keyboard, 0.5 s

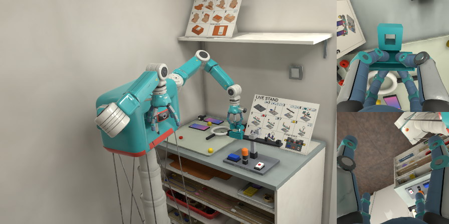R -78 508 1295, 0 100 0, 53 0 85, 126, tips 0 -73 123, 72 0 123, 0 72 123, -72 0 123. L 329 822 1936, -2 100 -2, -20 -3 -98, 20, tips 0 15 122, 17 0 122, 0 -18 122, -19 0 122. Base. Camera 961, -4 34 94, 99 11 0

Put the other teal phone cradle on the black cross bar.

L> d40 r54 s98 q35 j1 x15
